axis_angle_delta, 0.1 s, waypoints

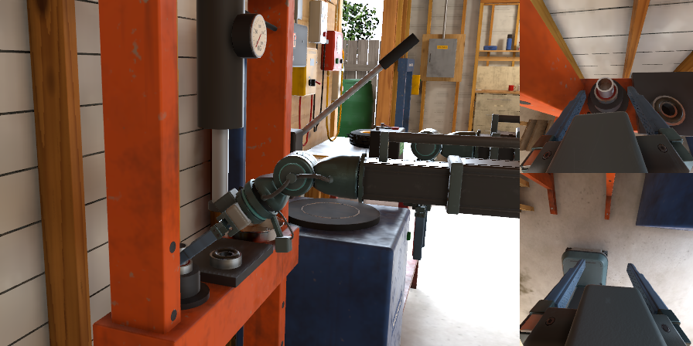R 482 -197 877, 0 0 -100, 0 -100 0, 80. L 830 247 963, 77 8 -64, 10 -100 -1, 80. Camera 409 1011 1282, 35 -91 -20, -93 -36 2

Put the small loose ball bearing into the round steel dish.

right position: 0.1 0.0 0.0; rotation: 0.13 -0.99 0.00 0.1
left position: -3.8 -3.4 0.9; rotation: -0.44 0.90 0.05 0.5
